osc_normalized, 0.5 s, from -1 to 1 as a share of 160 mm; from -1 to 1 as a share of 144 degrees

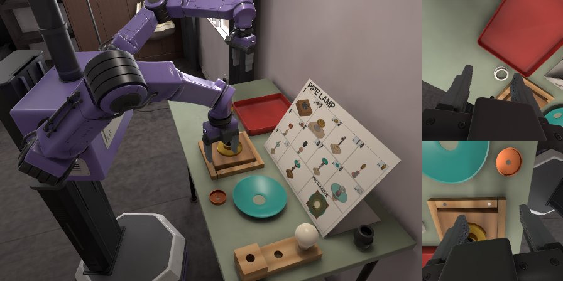R 455 -23 899, 0 0 -100, -88 -48 0, 78. L 530 390 992, 0 0 -100, 69 -73 0, 59. Base. Camera 491 -720 1545, -7 76 -65, 100 5 -5

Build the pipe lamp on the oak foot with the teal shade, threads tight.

[-0.074, -0.386, -0.479, 0.001, 0.001, 0.243, -0.66, 0.000, 0.000, 0.000, 0.000, 0.000, 0.000, -0.25, 0.000, 0.000, 0.000]
